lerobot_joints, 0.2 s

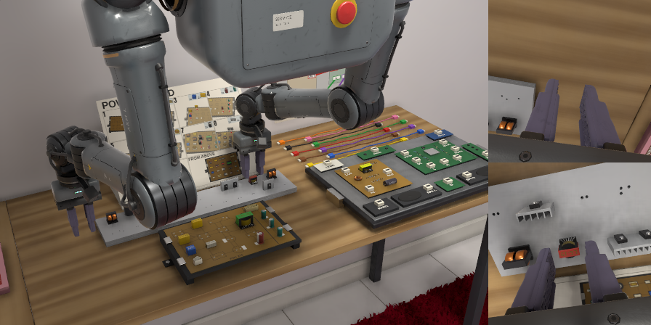R joints 9 3 -11 70 -22 -77 32, 455 -175 40, 0 0 -100, 0 100 0, 34. L joints -15 -4 11 103 14 -87 -25, 330 321 93, 0 0 -100, -1 100 0, 25. Torso joints 656. Base. Camera -787 451 840, 79 -38 -49, -45 -89 -2
{"right_j1.pos": 8.9, "right_j2.pos": 3.0, "right_j3.pos": -10.8, "right_j4.pos": 70.1, "right_j5.pos": -22.4, "right_j6.pos": -77.3, "right_j7.pos": 32.0, "right_grip.pos": 36, "left_j1.pos": -14.9, "left_j2.pos": -3.6, "left_j3.pos": 11.1, "left_j4.pos": 103.0, "left_j5.pos": 13.7, "left_j6.pos": -87.3, "left_j7.pos": -25.0, "left_grip.pos": 27, "t1.pos": 656.1, "forward.pos": 0.0, "left.pos": 0.0, "turn_left.pos": 0.0}

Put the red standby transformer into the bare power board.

{"right_j1.pos": 10.2, "right_j2.pos": 3.6, "right_j3.pos": -12.5, "right_j4.pos": 65.9, "right_j5.pos": -22.0, "right_j6.pos": -73.9, "right_j7.pos": 32.9, "right_grip.pos": 36, "left_j1.pos": -15.0, "left_j2.pos": -3.6, "left_j3.pos": 11.1, "left_j4.pos": 103.1, "left_j5.pos": 13.7, "left_j6.pos": -87.4, "left_j7.pos": -25.0, "left_grip.pos": 27, "t1.pos": 655.9, "forward.pos": -0.2, "left.pos": 0.0, "turn_left.pos": 0.0}
